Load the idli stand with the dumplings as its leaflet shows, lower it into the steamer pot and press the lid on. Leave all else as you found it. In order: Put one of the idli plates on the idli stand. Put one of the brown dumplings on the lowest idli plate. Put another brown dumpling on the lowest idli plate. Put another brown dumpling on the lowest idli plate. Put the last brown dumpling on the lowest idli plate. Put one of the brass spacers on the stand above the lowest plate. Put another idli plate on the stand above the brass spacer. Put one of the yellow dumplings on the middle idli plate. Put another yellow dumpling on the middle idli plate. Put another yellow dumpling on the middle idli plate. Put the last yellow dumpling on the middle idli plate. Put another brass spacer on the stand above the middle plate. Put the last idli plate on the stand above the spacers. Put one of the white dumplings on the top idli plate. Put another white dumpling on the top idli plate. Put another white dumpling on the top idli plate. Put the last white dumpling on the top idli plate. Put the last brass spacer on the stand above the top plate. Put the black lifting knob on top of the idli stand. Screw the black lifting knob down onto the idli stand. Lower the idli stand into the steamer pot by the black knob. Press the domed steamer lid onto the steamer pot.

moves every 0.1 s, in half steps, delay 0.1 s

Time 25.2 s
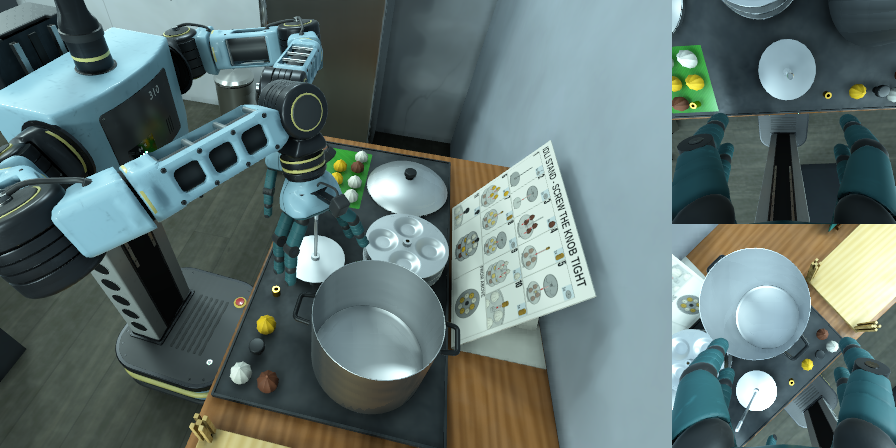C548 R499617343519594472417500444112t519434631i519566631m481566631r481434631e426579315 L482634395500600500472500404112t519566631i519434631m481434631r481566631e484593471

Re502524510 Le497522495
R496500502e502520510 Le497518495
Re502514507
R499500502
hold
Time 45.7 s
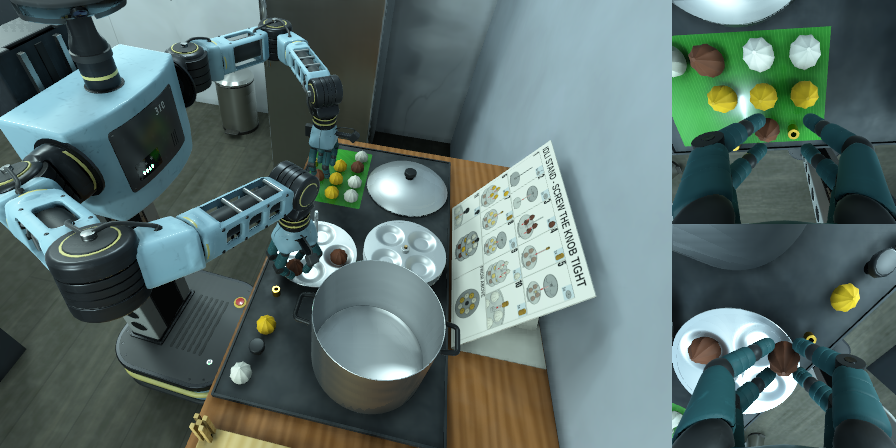C548 R489666374499600499410498457017t519483630i519516630m481517631r481483630e436598321 L498670462501600499472499404038t519527631i519473631m481473631r481527631e460614530

R529544515 L481520534
R510532504
R503518500500502497500m500494498
hold
hold
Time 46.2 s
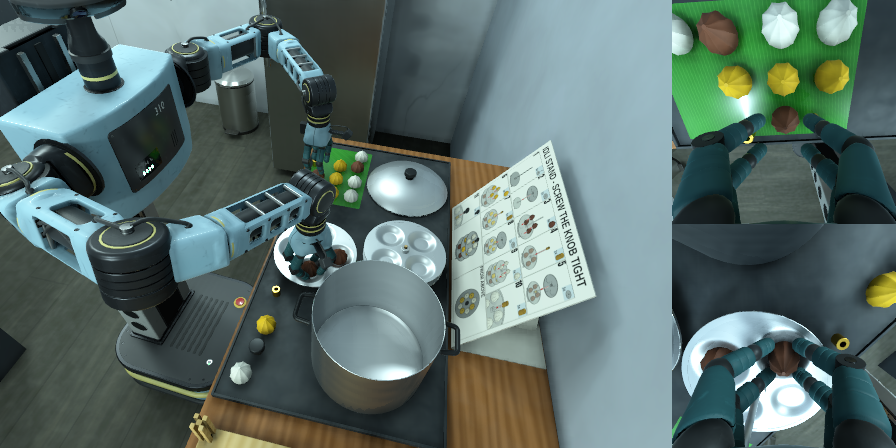C548 R493672376499600500409499459017t519483630i519516630m481517631r481483630e440601324 L496673467500600500472500404038t519527631i519473631m481473631r481527631e456614532

hold
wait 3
R497500497 L497498497
R495500496 L498498496
Ri500497499
hold
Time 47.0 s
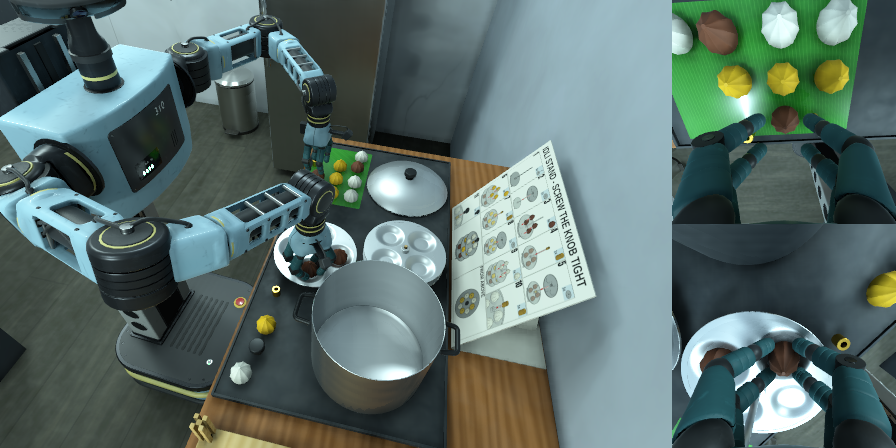C548 R493673376500600500409500460017t519483630i519516630m481517631r481483630e439601324 L496673467500600500472500404038t519527631i519473631m481473631r481527631e456614532

hold
R498498499r500505498
L496500499
Ri500498499m500496498r500503498 L496502499
Rt500501500i500499500m500499500r500501500 L497516497
R498496499t500499500i500501500m500501500r500499500 L500532497
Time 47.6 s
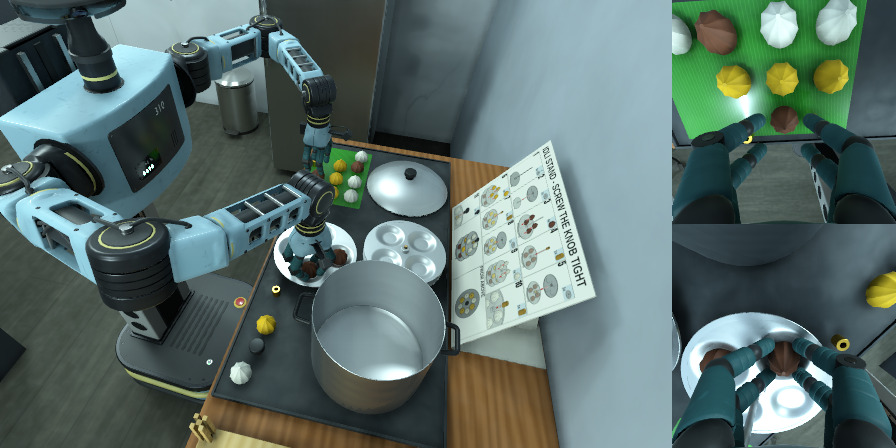C548 R493673376500600500409500460017t519483630i519517630m481517630r481483630e439601324 L496673466500600500472500404038t519527631i519473631m481473631r481527631e456614532

R498494499t500496500i500503500m500503500r500497500 L500542497
R498486499t500494500i500505500m500505500r500495500 L498540499
R496462499t500491500i500509500m500509500r500491500 L496530499
R496440499r500493501 L497518500
R497448500t500496500 L498510499
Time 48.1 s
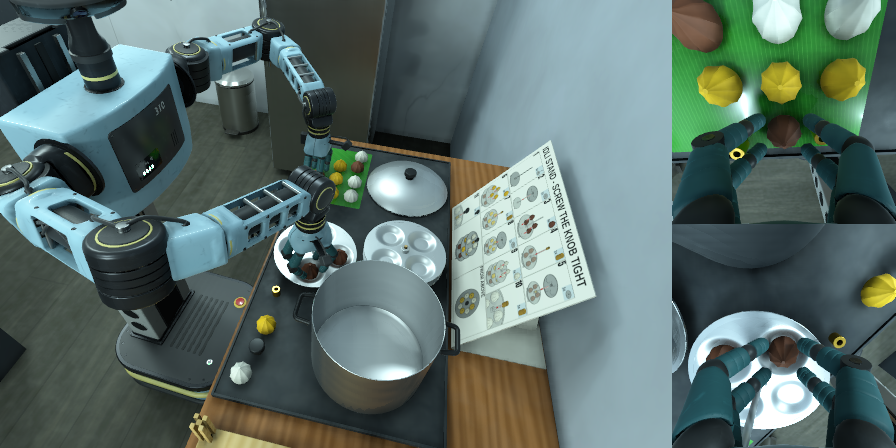C548 R493669376500600500409500460032t519475631i519523630m481524631r481476630e439600324 L496681466500600500472500404038t519527631i519473631m481473631r481527631e457616532

Rm500502500 L498504499
hold
R498498499i500501500
Ri500500501
hold
Lt500488500i500512500m500512500r500489500
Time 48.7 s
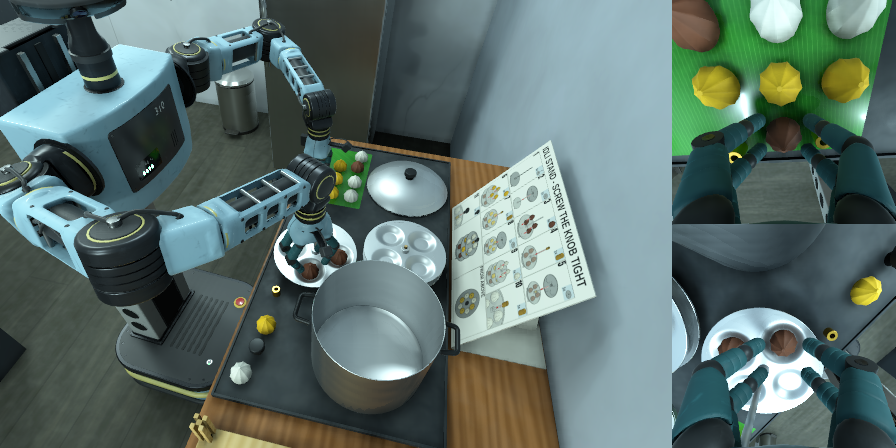C548 R493664376500600500409500460038t519473631i519527631m481527631r481473631e438597324 L496682466500600500472500404038t519527631i519473631m481473631r481527631e457616531

hold
Lt500494499i500505499m500505500r500494500
Lt500496498i500506498m500505498r500494498
Lt500495498i500508497m500507497r500493498
Lt500496499i500507498m500507498r500495498
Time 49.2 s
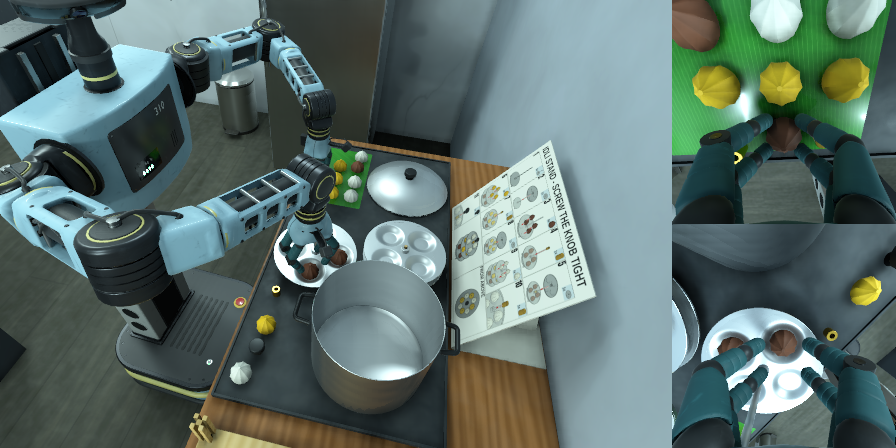C548 R493664376500600500409500460038t519473631i519527631m481527631r481473631e438597324 L496682466500600500472500404020t519518631i519481631m481481631r481519631e457616531

Lt500498499i500505499m500504499r500497499
Li500504499
R488498492500504500500 L497484497
R469496481500514500500 L497460492
R443498458500528500500 L492438469500506500500
